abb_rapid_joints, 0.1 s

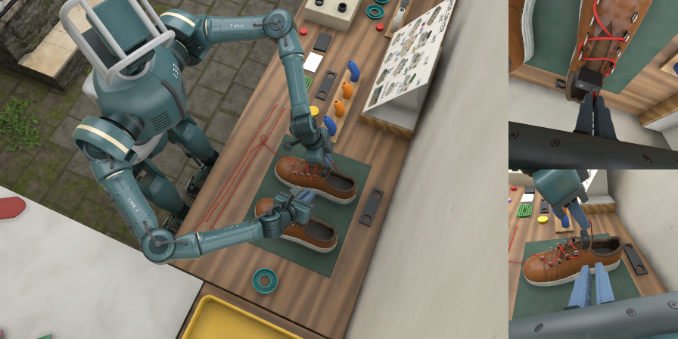R joints 78 34 -86 76 -55 39 -73, 597 -31 176, 25 82 -52, 96 -11 27, 8. L joints 106 19 -120 82 -99 60 -102, 609 105 161, 46 8 -89, -17 98 0, 4. Torso joints 400. Base. Camera 676 -530 1392, -20 38 -90, 90 43 -2
T_ROB_R: MoveAbsJ [77.8,34.2,-86.2,76.2,-54.6,39.1,-73.5], vmax, fine, tool0;
T_ROB_R: g_MoveTo 8.2;
T_ROB_L: MoveAbsJ [106.4,18.7,-119.7,82.2,-99.0,60.3,-101.7], vmax, fine, tool0;
T_ROB_L: g_MoveTo 4.0;
Set_torso [400.0];
Set_base [0.0,0.0,0.0];

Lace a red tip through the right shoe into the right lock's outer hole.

T_ROB_R: MoveAbsJ [77.7,34.0,-86.1,75.8,-54.5,39.3,-73.7], vmax, fine, tool0;
T_ROB_R: g_MoveTo 9.1;
T_ROB_L: MoveAbsJ [105.4,18.4,-120.1,81.6,-99.4,59.6,-101.6], vmax, fine, tool0;
T_ROB_L: g_MoveTo 0.2;
Set_base [-0.2,0.1,0.0];
